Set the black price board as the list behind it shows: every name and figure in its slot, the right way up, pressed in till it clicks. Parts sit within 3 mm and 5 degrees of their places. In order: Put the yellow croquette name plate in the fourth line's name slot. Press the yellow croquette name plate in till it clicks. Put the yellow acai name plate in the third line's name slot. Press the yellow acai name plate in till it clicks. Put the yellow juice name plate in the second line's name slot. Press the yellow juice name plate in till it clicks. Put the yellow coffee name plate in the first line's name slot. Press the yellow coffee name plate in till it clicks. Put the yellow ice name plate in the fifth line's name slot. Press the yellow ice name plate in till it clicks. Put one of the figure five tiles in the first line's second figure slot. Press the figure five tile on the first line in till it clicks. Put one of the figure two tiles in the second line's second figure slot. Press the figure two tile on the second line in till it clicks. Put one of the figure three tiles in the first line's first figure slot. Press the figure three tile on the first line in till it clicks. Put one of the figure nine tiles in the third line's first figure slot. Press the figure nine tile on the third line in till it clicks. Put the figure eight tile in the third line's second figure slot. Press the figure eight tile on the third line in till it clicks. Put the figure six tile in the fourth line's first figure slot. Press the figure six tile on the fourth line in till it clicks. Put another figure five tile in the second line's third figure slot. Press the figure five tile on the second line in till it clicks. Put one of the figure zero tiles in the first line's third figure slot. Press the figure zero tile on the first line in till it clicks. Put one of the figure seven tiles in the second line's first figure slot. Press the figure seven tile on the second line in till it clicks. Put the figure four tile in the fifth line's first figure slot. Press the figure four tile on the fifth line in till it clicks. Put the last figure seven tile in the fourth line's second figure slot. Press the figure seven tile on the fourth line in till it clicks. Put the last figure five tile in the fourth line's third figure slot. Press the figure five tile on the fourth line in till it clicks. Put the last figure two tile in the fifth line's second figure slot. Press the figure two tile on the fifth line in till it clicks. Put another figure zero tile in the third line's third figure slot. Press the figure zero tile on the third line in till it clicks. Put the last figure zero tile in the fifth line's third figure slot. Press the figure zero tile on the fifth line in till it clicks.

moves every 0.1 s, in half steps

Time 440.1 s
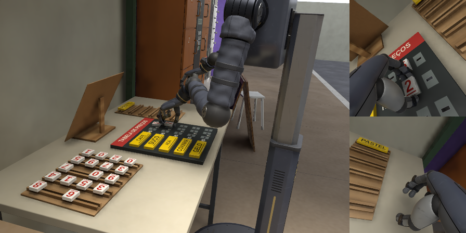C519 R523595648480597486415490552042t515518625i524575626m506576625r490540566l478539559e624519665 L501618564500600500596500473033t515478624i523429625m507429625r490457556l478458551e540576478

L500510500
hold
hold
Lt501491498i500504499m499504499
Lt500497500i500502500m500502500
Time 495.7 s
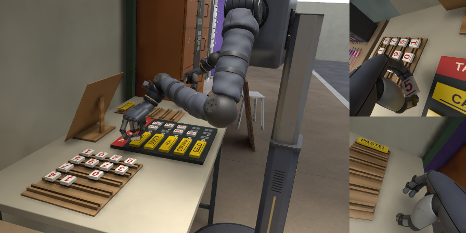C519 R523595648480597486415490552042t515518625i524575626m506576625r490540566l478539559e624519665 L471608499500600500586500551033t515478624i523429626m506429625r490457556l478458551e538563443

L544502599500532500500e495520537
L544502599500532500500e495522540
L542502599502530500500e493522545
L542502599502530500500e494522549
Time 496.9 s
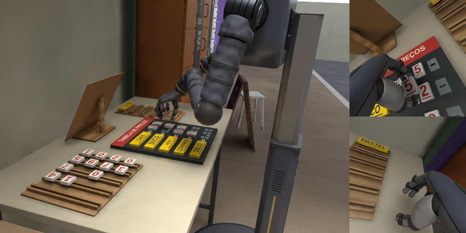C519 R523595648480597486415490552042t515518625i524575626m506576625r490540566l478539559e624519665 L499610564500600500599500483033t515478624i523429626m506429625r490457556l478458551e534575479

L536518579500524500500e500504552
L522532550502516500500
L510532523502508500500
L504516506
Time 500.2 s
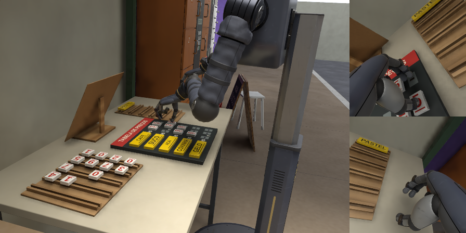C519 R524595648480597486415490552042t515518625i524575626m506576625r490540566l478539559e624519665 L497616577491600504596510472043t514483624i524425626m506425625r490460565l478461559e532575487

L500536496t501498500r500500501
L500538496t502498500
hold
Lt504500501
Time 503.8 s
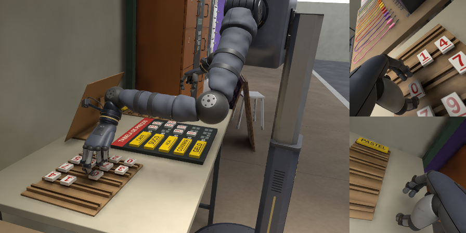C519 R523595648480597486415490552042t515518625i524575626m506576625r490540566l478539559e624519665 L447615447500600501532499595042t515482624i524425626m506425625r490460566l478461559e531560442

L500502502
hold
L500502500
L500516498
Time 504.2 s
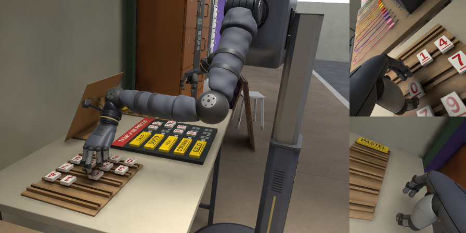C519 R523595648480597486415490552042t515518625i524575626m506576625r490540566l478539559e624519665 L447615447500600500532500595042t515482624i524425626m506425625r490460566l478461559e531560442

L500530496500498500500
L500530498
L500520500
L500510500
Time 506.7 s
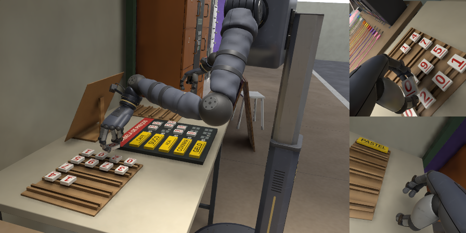C519 R523595648480597486415490552042t515518625i524575626m506576625r490540566l478539559e624519665 L456607474500600500560501580033t515479624i524431625m507430625r490459557l479459552e534562443

L532502600502534500500e500514522
L532502600502534500500r500498499e498514526
L532502600500532500500e494514531
L532502600500532500500e493516535
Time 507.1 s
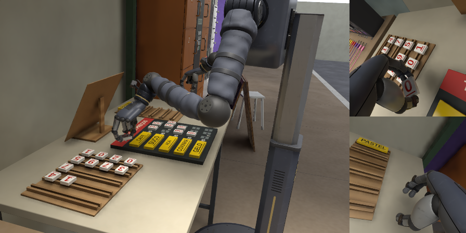C519 R523595648480597486415490552042t515518625i524575626m506576625r490540566l478539559e624519665 L463608497499600500578501563033t515479624i524431625m507430625r490457556l478459551e533565449

L532502600500534498500e491516535
L532502602502534498500e491516539
L532502600502534500500e491516541
L532502600500534500500e491514543
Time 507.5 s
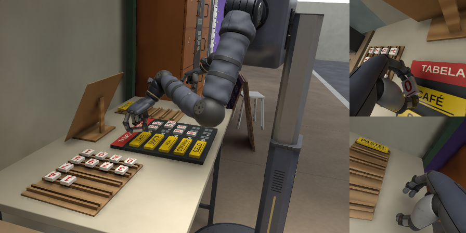C519 R523595648480597486415490552042t515518625i524575626m506576625r490540566l478539559e624519665 L470608519500600500591500541033t515479624i524431625m507430625r490457556l478459551e531569458

L532500600500534500500e490512547
L532500600502534500500e488512549
L532502600502534500500e488512551
L532502600502534500500e488510553
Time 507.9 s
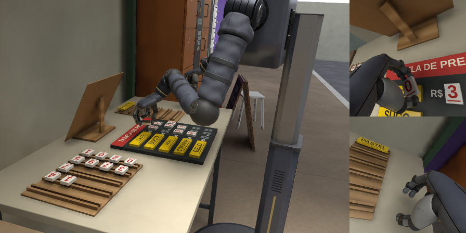C519 R523595648480597486415490552042t515518625i524575626m506576625r490540566l478539559e624519665 L477609541500600500599500516033t515479624i524431625m507430625r490457556l478459551e529572469

L532502600500534500500e488506557
L532502600500534500500e488504559
L532502600502532500500e488502559
L532506598502532500500t502487497
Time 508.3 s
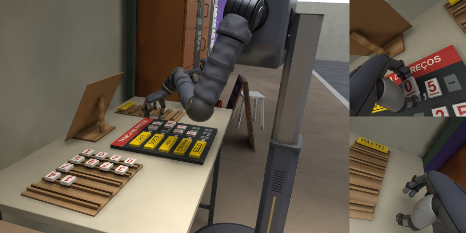C519 R523595648480597486415490552042t515518625i524575626m506576625r490540566l478539559e624519665 L484609563500600500600500490033t515479624i524431625m507430625r490457556l478459551e526573482

L529512592500532500500
L521526565500522500500
L513534535502512500500
L505524512
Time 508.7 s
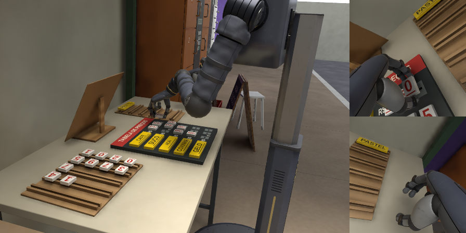C519 R523595648480597486415490552042t515518625i524575626m506576625r490540566l478539559e624519665 L489614578499600499596500473033t516478624i524430625m507430625r490457556l478459551e526573491

hold
L500500498
hold
L500500500
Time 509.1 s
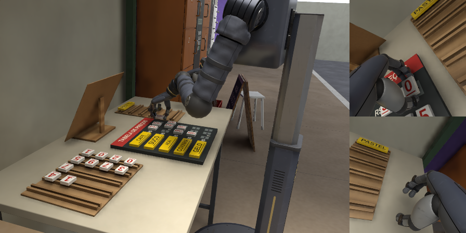C519 R523595648480597486415490552042t515518625i524575626m506576625r490540566l478539559e624519665 L489615578500600500596500473033t516478624i524430625m507430625r490457556l478459551e526573491

L500506502
L500512502
L500514500
L500514498
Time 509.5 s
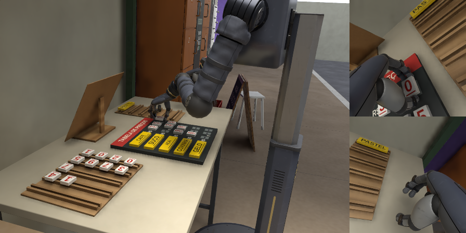C519 R523595648480597486415490552042t515518625i524575626m506576625r490540566l478539559e624519665 L489617579500600500596500473033t516478624i524430625m507430625r490457556l478459551e527573491

L500512500
L500510500
hold
hold
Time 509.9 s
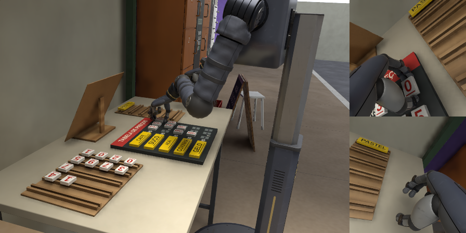C519 R523595648480597486415490552042t515518625i524575626m506576625r490540566l478539559e624519665 L489619579499600500596501473033t516478624i524430625m507430625r490457556l478459551e527573491

Lt501491498i499505499m499504498
R500500500 Lt500497500i500502500m500502500
Lt500501500i500499500m500499500
Lt500502500i500498500m500498500
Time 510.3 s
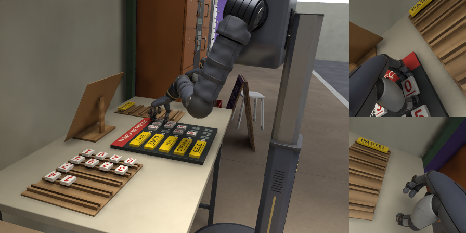C519 R523595648480597486415490552042t515518625i524575626m506576625r490540566l478539559e624519665 L489619579500600500596501473035t515480624i524430626m506429625r490457556l478459551e527573491

Lt500503500i500497500m500496500
Li500497500
Lt500501500i500497500m500497500r500501501l500501501
Lr500501502l501503503
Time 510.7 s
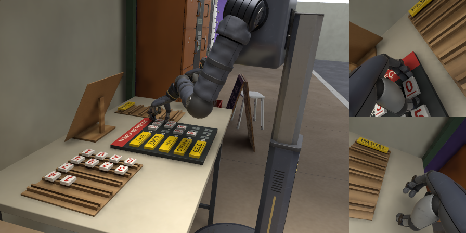C519 R523595648480597486415490552042t515518625i524575626m506576625r490540566l478539559e624519665 L489619579500600500596500473041t515482624i524426626m506425625r490457556l478459551e527573491

Lr500502506l500502505
Lr500501504
L500496500r500501506l500500502
L500482500r500501505l500499503
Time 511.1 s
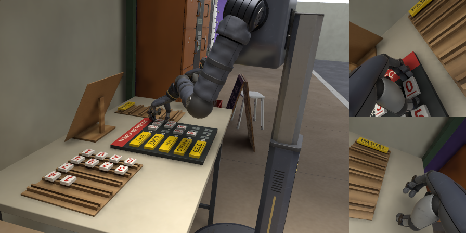C519 R523595648480597486415490552042t515518625i524575626m506576625r490540566l478539559e624519665 L489619579500600500596500473042t515482624i524425626m506424625r490459561l478461556e527573491

L496470500
L474476504503500510500l500500503e482494499
L457490509505500518500r500500501e478492500
L468508506503500514500l501500501
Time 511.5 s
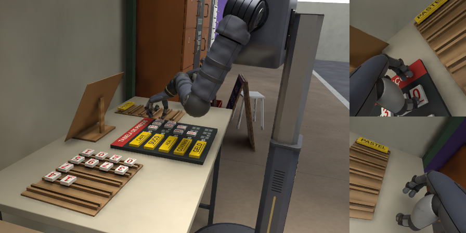C519 R524595648480597486415490552042t515518625i524575626m506576625r490540566l478539559e624519665 L484615580493600502596507473042t515482624i524425626m506424625r490460566l478461559e524572492

L490522503l501500501
L500530500
L502536498
L500538496t502499501
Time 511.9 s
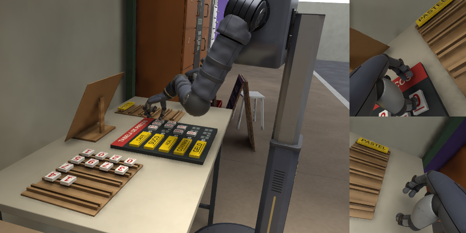C519 R524595647480597486415490552042t515518625i524575626m506576625r490540566l478539559e624519665 L483616581491600503596510473042t512481623i524425626m506424625r490460566l479461560e524572492

L498536494498500500500t503500502
Lt504501502
Lt505501502
L498532494t506501502
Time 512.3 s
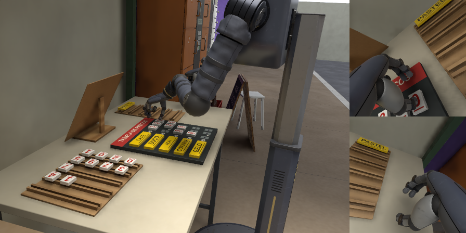C519 R524595647480597486415490552042t515518625i524575626m506576625r490540566l478539559e624519665 L483616581492600504596508472041t512481624i524425626m506424625r490460566l479461560e524572492

L498510494
L497482490498496504500t506501502
L490460471502488506500t505503501
L486450443504480504500t500501499e499498460
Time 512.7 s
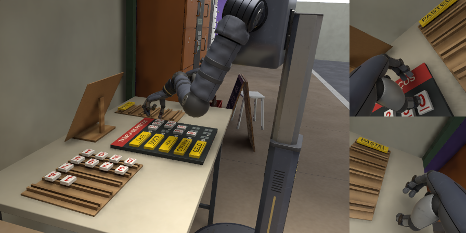C519 R523596648480597486415490552042t515518625i524575626m506576625r490540566l478539559e625519665 L481612578491600503597509476042t518482626i524425626m506424625r490460566l479461560e524572490

L484464417506472502500t497500499e504500446
L479482403506466502500e514502441
L476496400506464502500e519502438
L474502402506464500500e521498440
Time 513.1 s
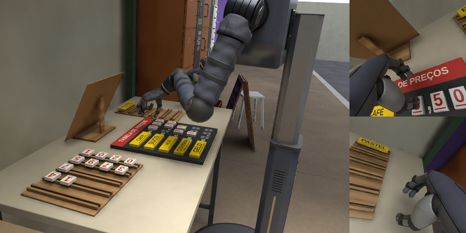C519 R524595647480597486415490552042t515518625i524575626m506576625r490540566l478539559e625519665 L477607558489599505599511500042t516482625i524425626m506424625r490460566l479461560e527573477

L474502402506464500500e522496444
L474500402504464500500e520494446
L476502400504464502500e518492448
L476502402506464502500e520490450
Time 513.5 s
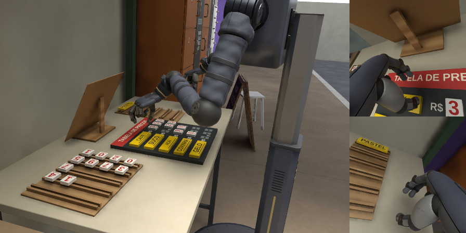C519 R523595648480597486415490552042t515518625i524575626m506576625r490540566l478539559e624519665 L471607536487599507596510528042t515482625i524425626m506424625r490460566l479461560e531571465

L474502402506464500500e520490452
L474502402506464500500e519488454
L476500402506464500500e517488457
L476500402504464502500e517486461
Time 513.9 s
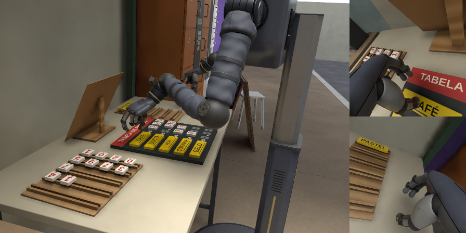C519 R523595648480597486415490552042t515518625i524575626m506576625r490540566l478539559e624519665 L466607515486599508584508553042t515482625i524425626m506424625r490460566l479461560e535569454

L476502402504464502500e515486465
L474502402506464500500e516486469
L474502402506464500500e514488471
L476500402504464500500e512488475
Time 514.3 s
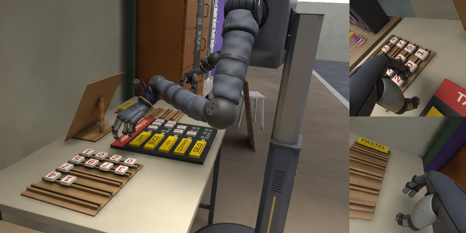C519 R523595648480597486415490552042t515518625i524575626m506576625r490540566l478539559e624519665 L460607493483598508567505574042t515482625i524425626m506424625r490460566l479461560e539565447

L476500402504464500500e510488477
L474502402506464502500e507488481
L476508402506464502500e505492486
L477514409504466502500e503496492
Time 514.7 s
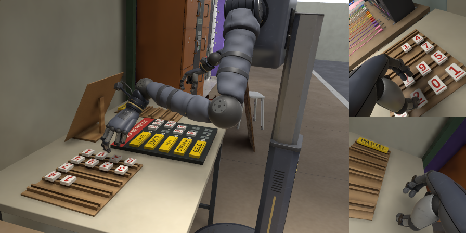C519 R523595648480597486415490552042t515518625i524575626m506576625r490540566l478539559e624519665 L455608471480598508544501590042t515482625i524425626m506424625r490460566l479461560e541563442

L485526437502476500500e502500500
L491536467502486500500e502504506
L497526486
hold
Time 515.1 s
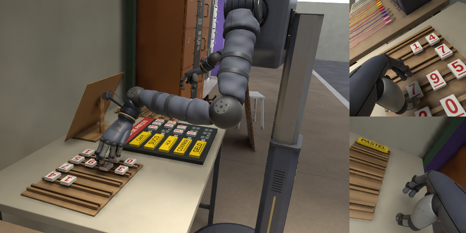C519 R523595648480597486415490552042t515518625i524575626m506576625r490540566l478539559e624519665 L452614462480598507532500595042t515482625i524425626m506424625r490460566l479461560e541563442

hold
hold
L500516500500498500500
L500532500500496500500
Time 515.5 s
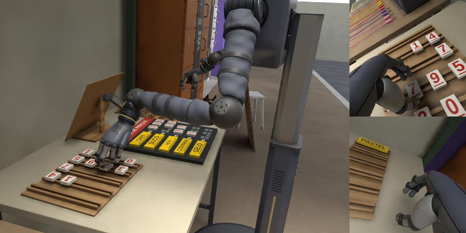C519 R523595648480597486415490552042t515518625i524575626m506576625r490540566l478539559e624519665 L452617461479598507531500595042t515482625i524425626m506424625r490460566l479461560e541564443

L500532500
L500522500
hold
L502504500
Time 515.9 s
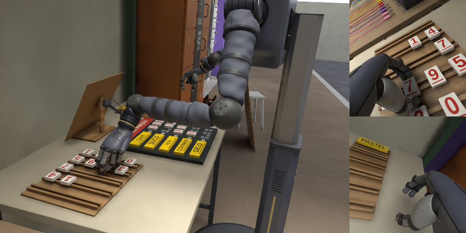C519 R523595648480597486415490552042t515518625i524575626m506576625r490540566l478539559e624519665 L452620461479598507531500595042t515482625i524425626m506424625r490460566l479461560e542565445

hold
L500500500
Lt500495500i499505500m500504500
Lt500494500m500505500
Lt500494500i500506500m500505500
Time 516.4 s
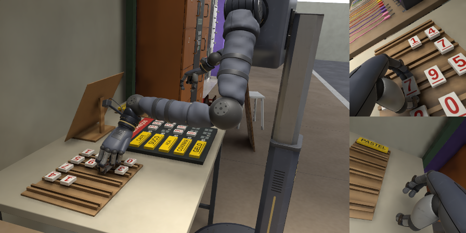C519 R523595648480597486415490552042t515518625i524575626m506576625r490540566l478539559e624519665 L452621462479598507531500595036t515479625i524428626m506427625r490460566l479461560e542565445

Lt500500499i500501500m500505500
Lt500495498i500502499m500501499
Lt500490498i499504499m500502499r500500498l500500498
L500496500t501485498i499506499m500504499r500500497
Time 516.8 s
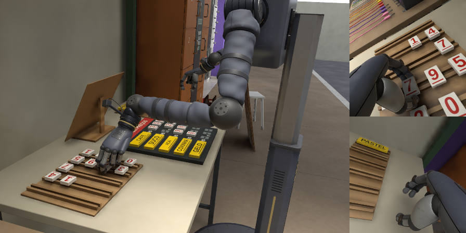C519 R523595648480597486415490552042t515518625i524575626m506576625r490540566l478539559e624519665 L452621461479598507531500595035t515478624i524429625m506428625r490460566l479461559e542565445

L500474500t501487498m500505499l501500497
L502450504t501489498m500506498r500500497
L514442525500512500500r500500497l501499498e500488480
L526450548500524500500r500500497l500500498e508486477
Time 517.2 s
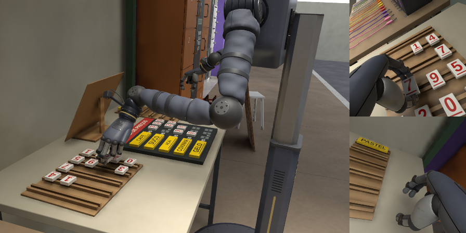C519 R523595648480597486415490552042t515518625i524575626m506576625r490540566l478539559e624519665 L453612464479598508534500594033t515477624i523429626m507429625r490460562l479460556e542564442

L535468569500536500500e515490483
L543486585500544500500r500500497l500500498e517494487
L545496591500546500500e513496491
L545500591500546500500r500499497l500499498e510496493
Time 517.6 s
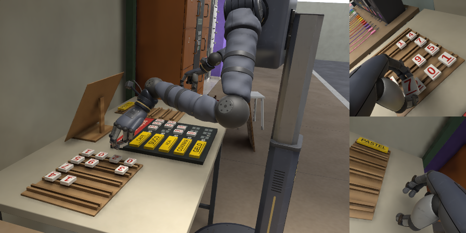C519 R523595648480597486415490552042t515518625i524575626m506576625r490540566l478539559e625519665 L462607481482598513561500579033t515477624i523429626m507429625r491460559l479460554e545562439

L543502591502546500500e506496498
L543502591502546500500e502500500
L545502591500546500500r499499499l500499498e496502504
L545502591500546500500e492504507
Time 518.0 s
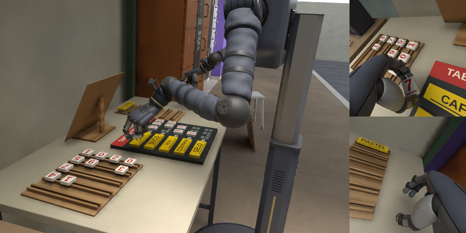C519 R523595648480597486415490552042t515518625i524575626m506576625r490540566l478539559e624519665 L472608502488598518584501554033t515477624i523429626m507429625r490459557l479459552e545562439

L545502591502544498500e491506511
L543502591502544500500r500498499e487508515
L543502591502546500500
L545502591500546500500
